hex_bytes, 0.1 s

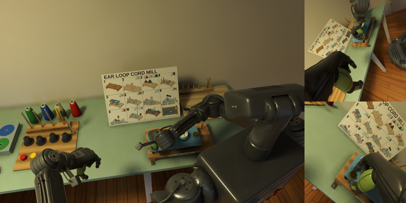R -19 911 595, 0 100 0, -30 0 95, 18, tips 15 24 124, 15 71 125, 6 44 67, -10 41 59, -22 41 53. L -253 774 404, 1 100 0, -61 0 -79, 25, tips 15 -19 125, 15 -74 125, 7 -44 74, -10 -41 66, -21 -39 60. Base. Camera 1770, -2 71 70, 100 3 0

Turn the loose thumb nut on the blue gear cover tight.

800800800800800800CD88008008008008008008008008008018088107FF80980F800800800800800800BE3800800800800800800800800800800800800800800800800800800
